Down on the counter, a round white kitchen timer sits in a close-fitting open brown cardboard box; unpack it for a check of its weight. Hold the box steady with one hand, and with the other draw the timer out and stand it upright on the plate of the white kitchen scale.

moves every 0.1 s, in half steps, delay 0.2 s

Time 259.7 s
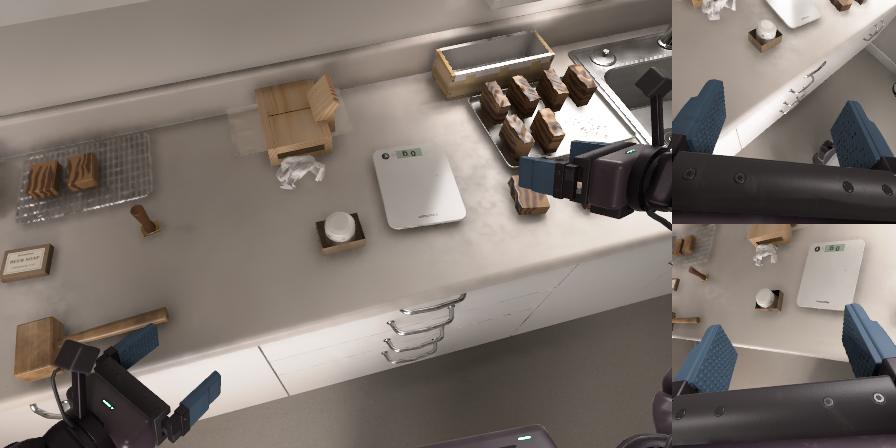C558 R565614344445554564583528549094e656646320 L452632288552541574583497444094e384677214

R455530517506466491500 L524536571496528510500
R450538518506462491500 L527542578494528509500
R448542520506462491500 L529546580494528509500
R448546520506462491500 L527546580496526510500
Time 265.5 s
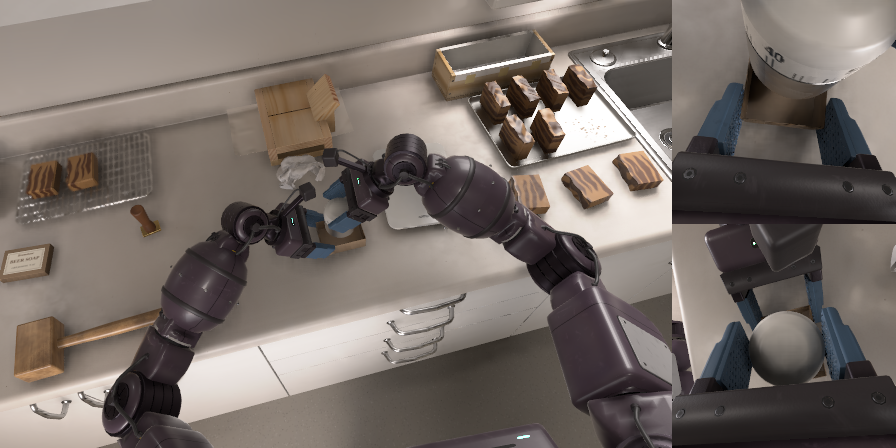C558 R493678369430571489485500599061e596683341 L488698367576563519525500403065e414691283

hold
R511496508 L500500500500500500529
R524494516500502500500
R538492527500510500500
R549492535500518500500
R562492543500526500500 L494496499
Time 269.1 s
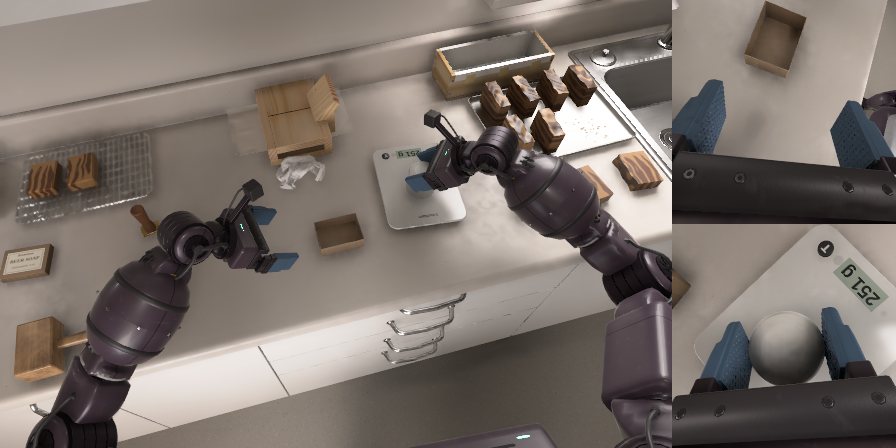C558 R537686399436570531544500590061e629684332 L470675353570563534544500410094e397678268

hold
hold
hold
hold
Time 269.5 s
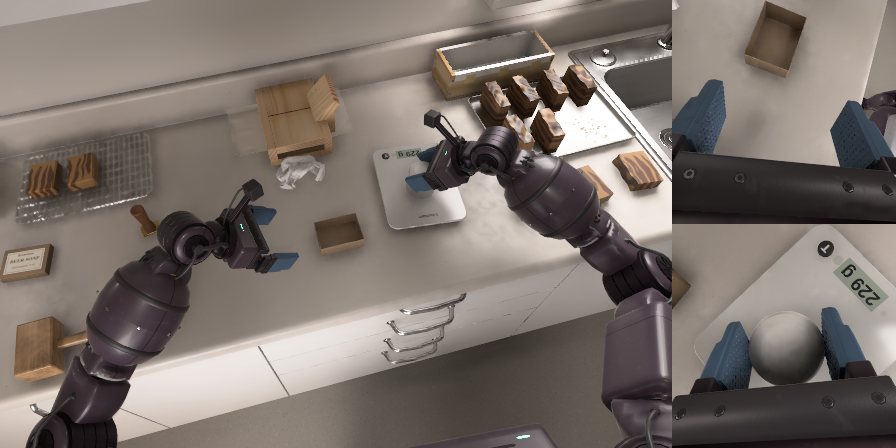C558 R537686399436570531544500590061e629684332 L470675353570563534544500410094e397678268

hold
hold
R504496499
R513484494
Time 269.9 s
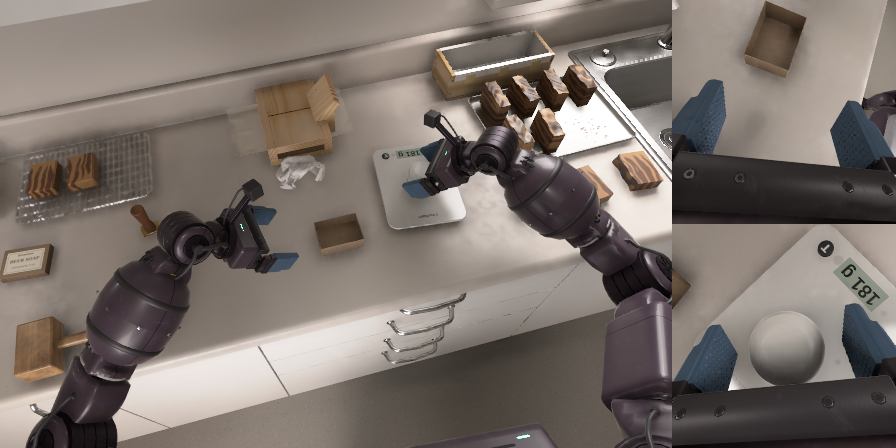C558 R537686399436570531544500590094e629684332 L470675353570563534544500410094e397678268

R525470486
R537456476
R546446467
R554436456
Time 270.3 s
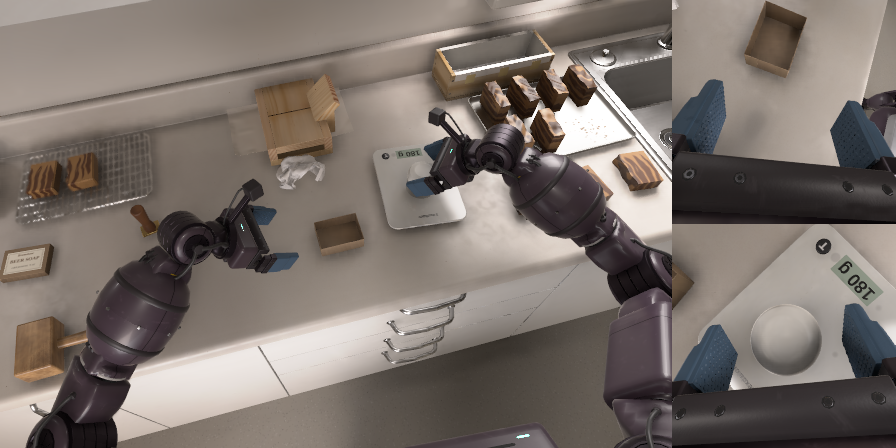C558 R540683398436570531544500590094e631682332 L470675353570563534544500410094e397678268

R555432451
R549438452
R540448456
R530464467
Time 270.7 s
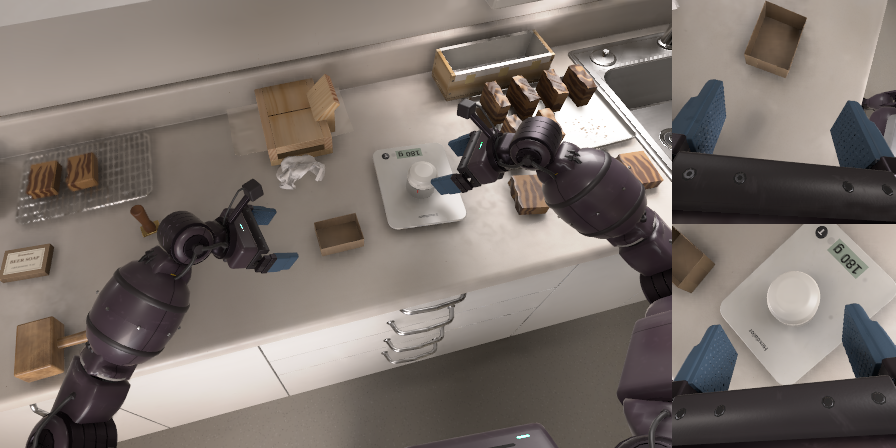C558 R550671389436570531544500590094e642676328 L470675353570563534544500410094e397678267

R520474477
hold
hold
hold
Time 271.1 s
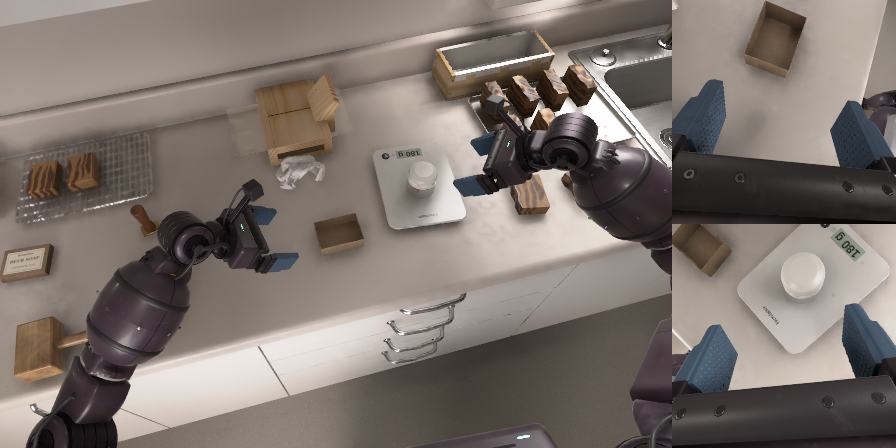C558 R557662382436570531544500590094e649671324 L470675353570563534544500410094e397678268

R500500500
hold
hold
hold
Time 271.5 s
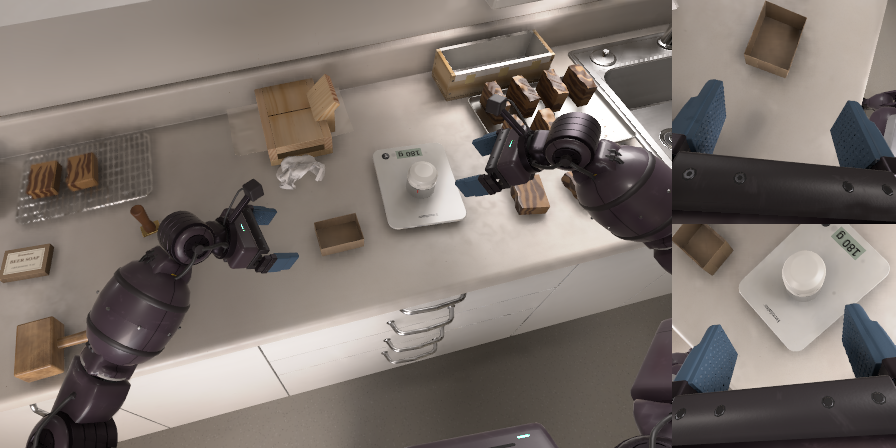C558 R557662381436570531543500590094e649671324 L470675353570563534544500410094e397678268

hold
hold
hold
hold
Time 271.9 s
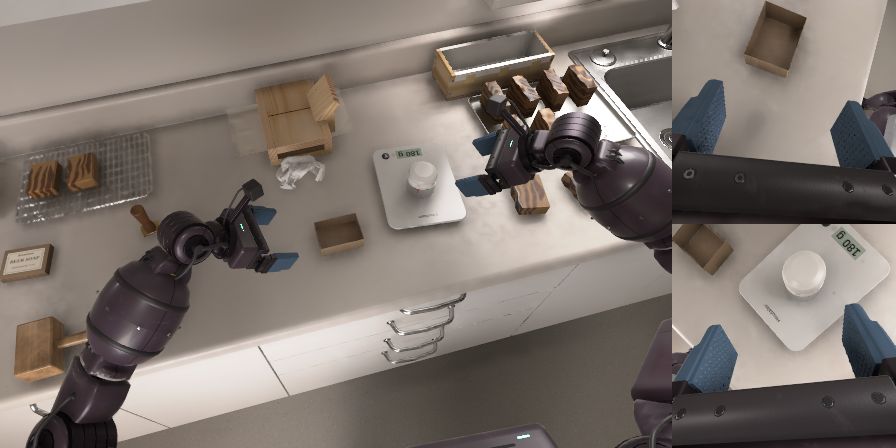C558 R557662381436570531543500590094e649671324 L470675353570563534544500410094e397678268

hold
hold
hold
hold
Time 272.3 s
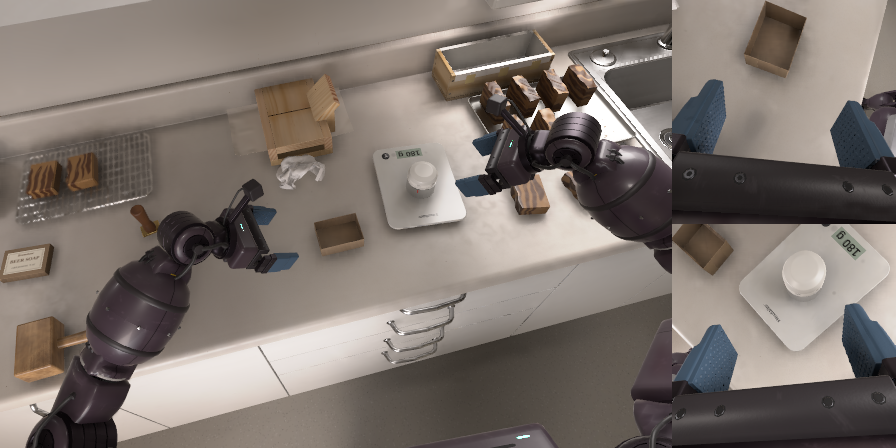C558 R557662381436570531543500590094e649671324 L470675353570563534544500410094e397678268

done
